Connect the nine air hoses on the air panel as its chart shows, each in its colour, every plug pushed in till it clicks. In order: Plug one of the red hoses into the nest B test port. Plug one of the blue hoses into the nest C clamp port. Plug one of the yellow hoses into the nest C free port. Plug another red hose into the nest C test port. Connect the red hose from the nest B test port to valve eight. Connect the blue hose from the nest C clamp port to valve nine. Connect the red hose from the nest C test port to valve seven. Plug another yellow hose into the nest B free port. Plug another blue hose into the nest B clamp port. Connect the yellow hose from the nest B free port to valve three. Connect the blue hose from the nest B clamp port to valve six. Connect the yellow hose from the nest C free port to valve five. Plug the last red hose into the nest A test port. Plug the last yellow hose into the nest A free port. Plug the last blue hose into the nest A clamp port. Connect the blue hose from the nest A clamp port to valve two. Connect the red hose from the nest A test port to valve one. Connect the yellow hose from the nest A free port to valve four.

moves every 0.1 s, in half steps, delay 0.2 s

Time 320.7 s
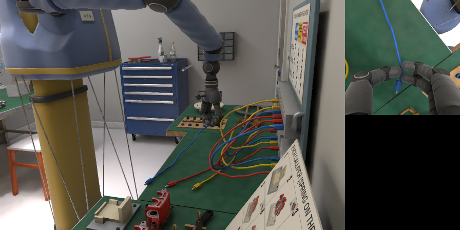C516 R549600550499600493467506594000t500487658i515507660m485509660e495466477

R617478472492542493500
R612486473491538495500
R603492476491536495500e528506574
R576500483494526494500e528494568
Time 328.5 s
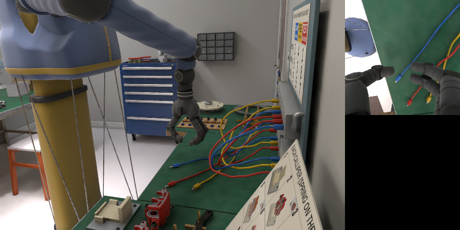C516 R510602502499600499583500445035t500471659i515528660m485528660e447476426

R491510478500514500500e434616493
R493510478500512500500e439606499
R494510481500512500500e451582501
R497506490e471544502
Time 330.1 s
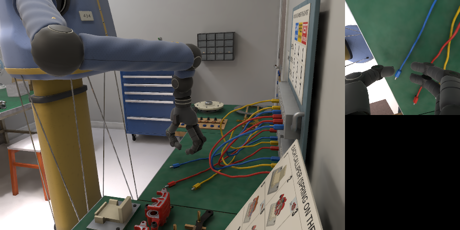C516 R508606495499600500574501433035t500471659i515528660m485528660e431503424

R499514502498502499500
R497524501496502501500t500505498i500496499m500496499
R497532501t500501500i500498500m500498500e510506508
R499536502497502501500t500502498i500496498m500496498e516490504
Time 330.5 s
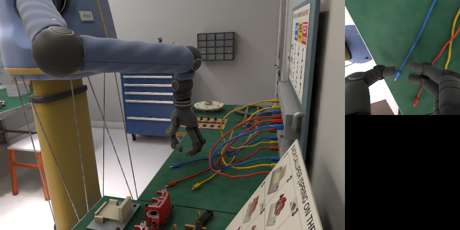C516 R508609494499600499574500433025t500476658i515523660m485523660e432505425

R500536500497502501500t500507496i500492497m500492497e518482502
R500532500t500499501i500501501m500500501e518480502
R497528501i500503502m500503502e515476499
R499516502e513476498
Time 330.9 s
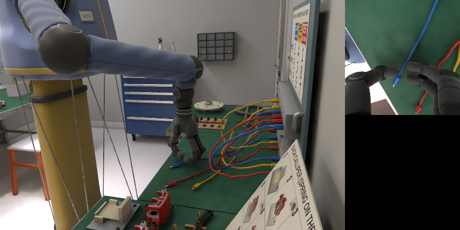C516 R508618494498600497573500432016t500480656i515518658m485518658e436502426

R499508502i500503501e509484499
R497506503e503494499
Ri500504503
Ri500504504
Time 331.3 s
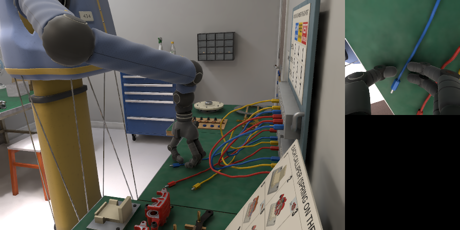C516 R508620494498600497573499432023t500476659i515520657m485522660e438497425

Ri500504504
Rt500505500i500500504m500496500
Rt500506500i500498503m500495500
Ri500501503m500495500
Rt500504500i500503503m500495500
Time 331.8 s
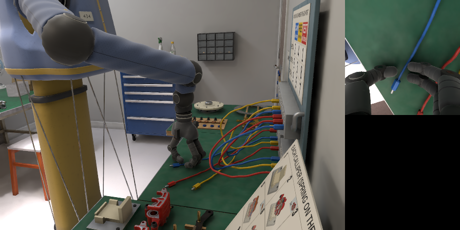C516 R508620494499600497573499432018t500479659i515520658m485519660e438497425

Rt500503500i500503502m500495500
Rt500503500m500495500
Rt500504500m500495500
Rt500504500i500503503m500495500
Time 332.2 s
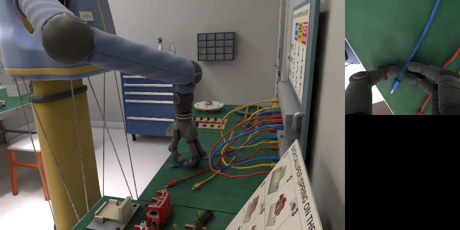C516 R508620494499600497573499432011t500484659i515520657m485514660e438497425

Rt500504500m500495500
Rt500504500m500495500
Rt500504500m500495500
Rt500504500m500495500
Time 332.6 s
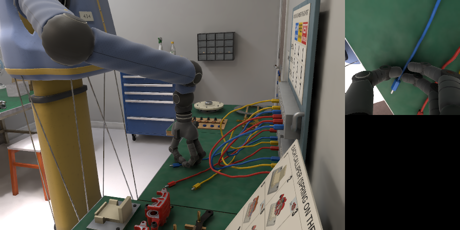C516 R508620494499600497573499432003t500489659i515520657m485508661e438497425

Rt500504499m500495499
Rt500500499m500497499
Rt500503497i500501502m500495497
Rt500504496i500499501m500494496
Rt500506496i500499501m500494496
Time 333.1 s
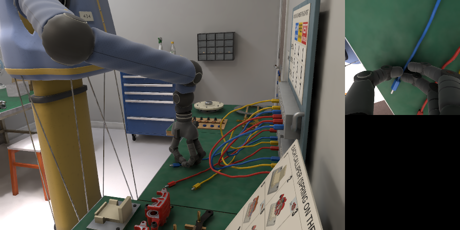C516 R508620494498600497573499432002t500489659i515520657m485507661e438497425

R497498503
R497492503
R497482503500500500500e489506496
R499470504501500498500e481512495
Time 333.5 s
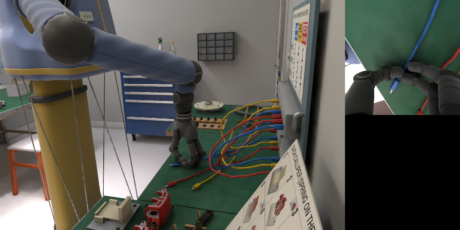C516 R508620494498600497573499432001t500490659i515520658m485507661e438497425

R499462502e475518493
R499460502503500499500e473520492
R499466502503500499500e475520493
R499474504e482518498
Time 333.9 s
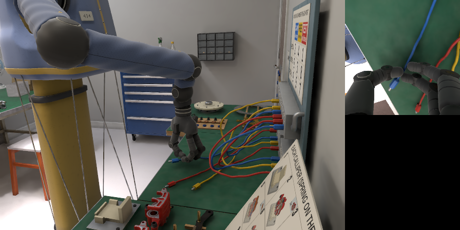C516 R508613494500600499573499432001t500490659i515520658m485507661e433500424

R499484504
R499494502500500500500
hold
R499498502
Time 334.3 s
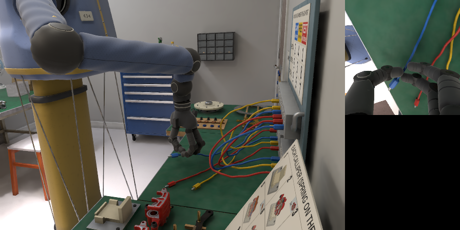C516 R508609494500600500573500432001t500490659i515520658m485507661e431502424

hold
hold
hold
R499498502
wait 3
R503486510498490499500e511480498
R506472517498478499500e527456497
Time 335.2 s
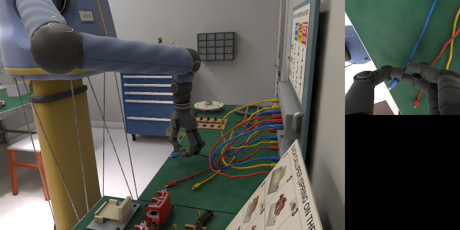C516 R508610494500600500573500432001t500490659i515520658m485507661e431502423

R513450528497462501500e541450504
R520436539497448503500e549454511
R533428544497438503500
R543428539497434503500
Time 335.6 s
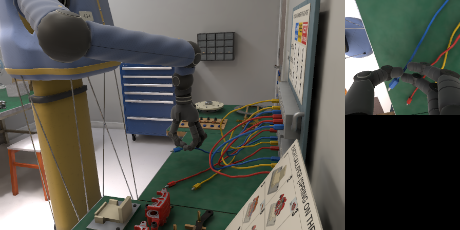C516 R511601499500600498589499453000t500490659i515520658m485507661e440493425

R553428536497434503500e565438526
R560430535497434503500e573424533
R563432531496434505500e570426536
R563434531498436506500e563434538
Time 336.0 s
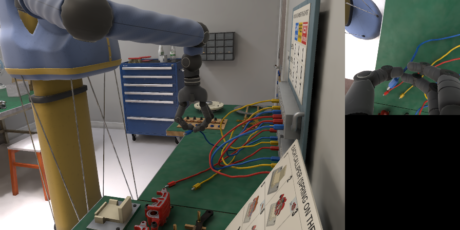C516 R522586506500600496600500501000t500491659i515519658m485507661e454480431

R566436530499436504500e563418542
R564438530497438503500
R566438530496436505500e567362561
R567442531498436506500e568332576
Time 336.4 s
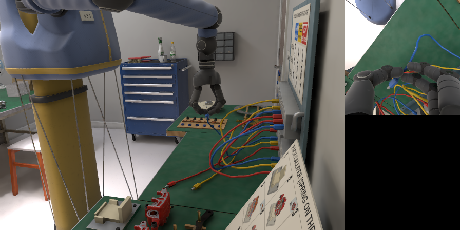C516 R535573512499600494588504547000t500491659i515519658m485507661e468463440

R578438531498430506500e568322595
R580442531498430506500e558362598
R577456528500434506500e548420585
R577468522500434506500
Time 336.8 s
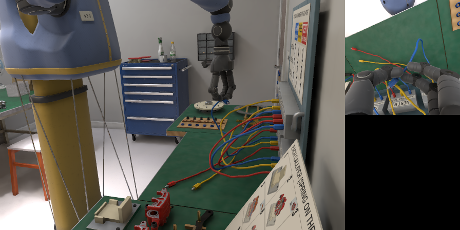C516 R551561519498600491556509582000t500491659i515519658m485507661e482430459

R579484516500434506500
R578500514500434506500
R574518506498438506500e542522564
R566528501499442504500e538528559
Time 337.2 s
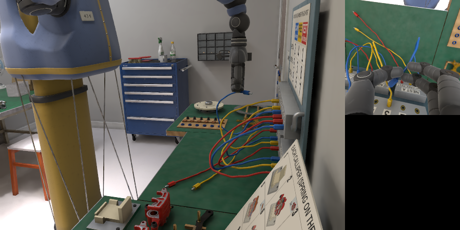C516 R568558522496599490510510599000t500491659i515519658m485507661e490425475

R546528497499456504500
R529518496497472501500
R520508497498486499500
R518504498
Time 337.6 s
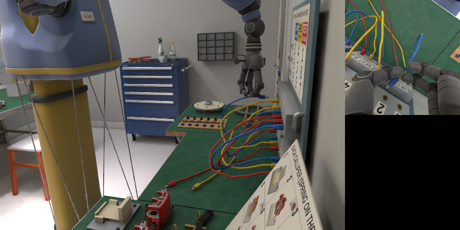C516 R579564521495599488477510597000t500491659i515519658m485507661e496428485

R511502498
R506500500501500498500
hold
hold
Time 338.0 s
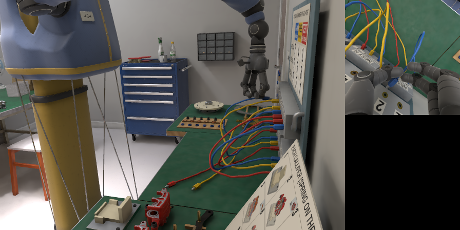C516 R582565521496599488475510596000t500491659i515519658m485507661e497430487

hold
hold
R502496501499492497500
R505494498497486497500
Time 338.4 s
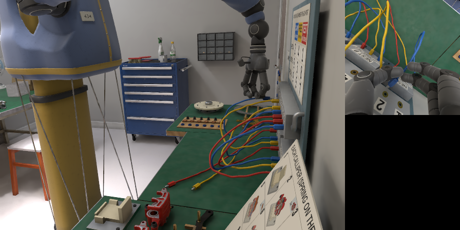C516 R582564521497599489475510596000t500491659i515519658m485507661e497430487

R508494496497484497500
R509494499497484497500
R509496499499490497500
R508496501
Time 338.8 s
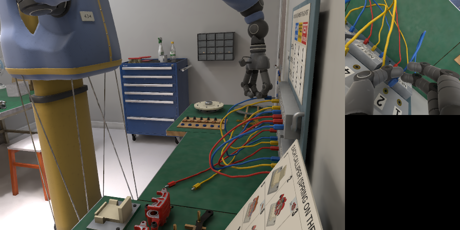C516 R584564519500599487464513593000t500491659i515519658m485507661e497428487

R506498500
R506498500
R506498500
R504496499
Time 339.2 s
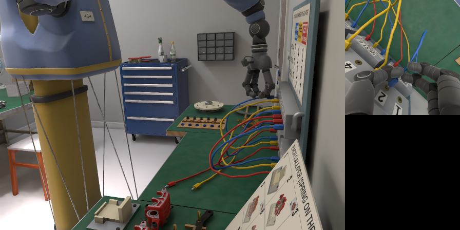C516 R586564519501599487463513592000t500491659i515519658m485507661e497428488

R502496501
hold
hold
R504498501
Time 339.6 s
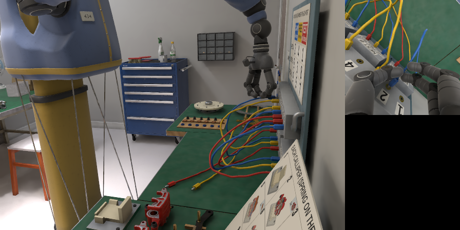C516 R587564518501599487463513592000t500491659i515519658m485507661e498428488

R511498500
R513498498
R516496497
R516496497m500493497
R518498496
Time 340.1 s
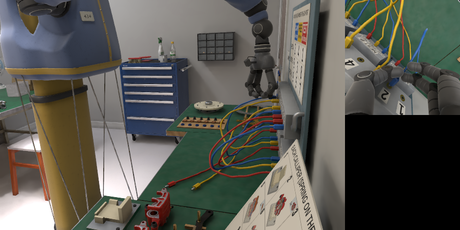C516 R589564518501599487463513592000t500492658i515519658m485508661e498429490

R516496497i500499500
R511496498
R507494498m500491496
hold
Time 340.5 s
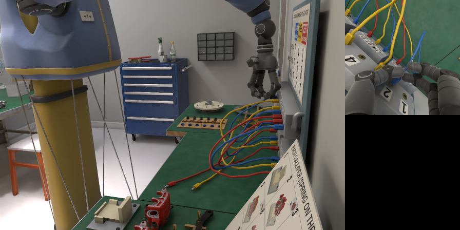C516 R591564517500599487463513592000t500493658i515519658m485509662e499431491

hold
Ri500499500m500491495
hold
Rt500501500
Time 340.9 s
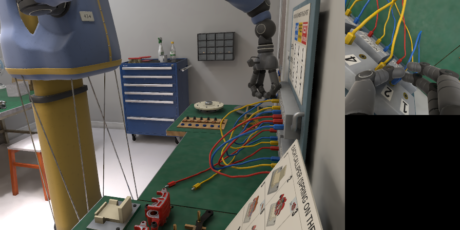C516 R591564517501599486463513592000t500495656i515519658m485508662e499430491

hold
hold
R506498500m500491495
R509500499
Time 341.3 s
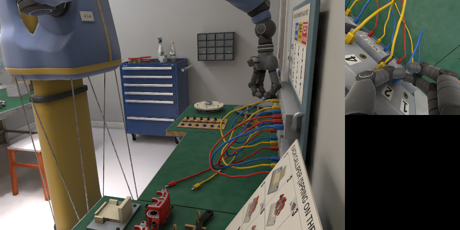C516 R591564517501599486463513592000t500495656i515518658m485508662e499430491

R511502498
R512502496
R511504498m500492496
Rt500499501i500501501m500493497
hold
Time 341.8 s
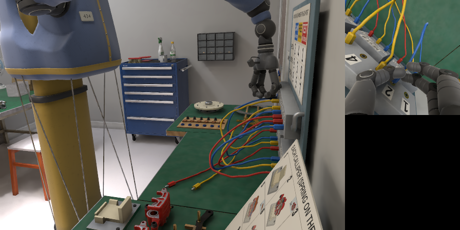C516 R592564517502599486464514592000t500496656i515518658m485507662e499431491

R510502497
hold
hold
hold
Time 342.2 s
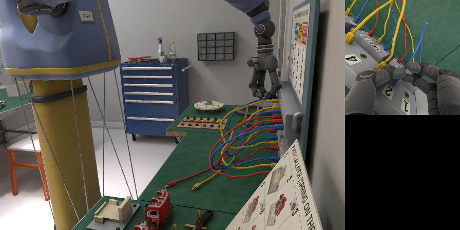C516 R592564517503599486465514592000t500496656i515518659m485507662e499431491

R499498502500500500500
hold
hold
hold
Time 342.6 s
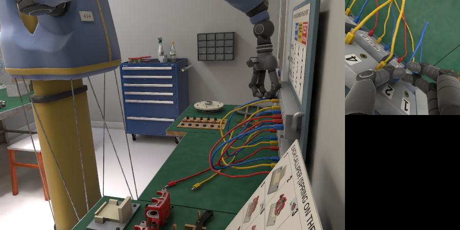C516 R592564517504599486465515593000t500495657i515518659m485507662e499430490

hold
hold
R499498502t500498500m500496497
R497498501t500490502i500504501m500505499
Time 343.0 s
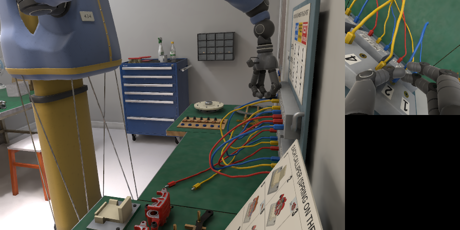C516 R592564517503599486465514592000t500495657i515518659m485506662e499430490

R496498501t500480504i500508501m500515499
R495494502t500478503i500509501m500519499
R494490504t500480502m500517499
R494484504t500486500i500503500m500510500
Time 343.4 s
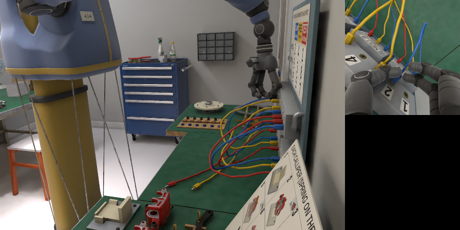C516 R591564518503599486465515592020t500479659i515525660m485518660e498430489

R494480506t500490500
R495476509
R495480509500508500500t500502499
R496486505500518500500t500506499
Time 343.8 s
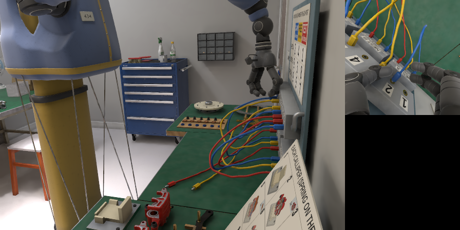C516 R590560518503599486465514592041t500464659i515528660m485528660e498427489

R498486506502530501500
R498482506502542501500
R497480508503550499500
R497478508503554499500e507514509
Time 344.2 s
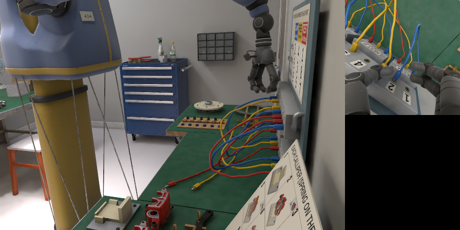C516 R590557519500599487485513598035t500470658i515528660m485528660e498429488

R497478508500550500500
R497482508500540500500
R498488506500528500500
R499492504500518500500
